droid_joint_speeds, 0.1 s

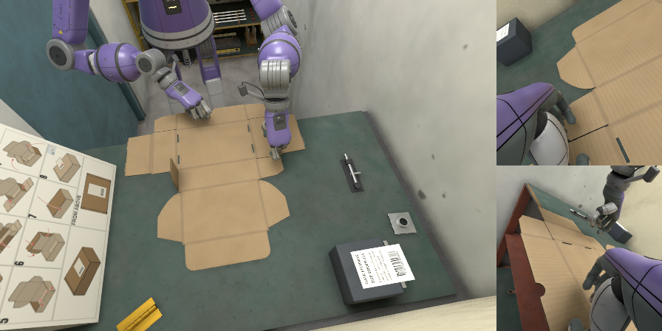R joints 26 35 -59 123 6 -54 32, 334 7 876, 16 13 -98, 75 63 21, 28, tips 16 17 106, 16 77 108, 6 44 75, -10 40 66. L joints 48 25 -29 84 30 -85 27, 527 190 907, -27 -6 -96, -96 -3 27, 28, tips 16 -17 106, 16 -76 108, 6 -44 75, -10 -41 66. Torso joints 516. Base. Camera 977 33 1557, -52 11 -85, 24 97 -3

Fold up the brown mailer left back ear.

[-0.01, 0.00, 0.00, 0.01, -0.01, -0.01, 0.00, 0.71, 0.000, 0.000, 0.000, 0.000, 0.000, 0.000, 0.000, 0.000, 0.000, 0.000, 0.000, 0.000, 0.27, -0.16, 0.08, -0.48, -0.23, -0.20, 0.46, 0.71, 0.000, 0.000, 0.000, 0.000, 0.000, 0.000, 0.000, 0.000, 0.000, 0.000, 0.000, 0.000, 0.000, 0.000, 0.000, 0.00]
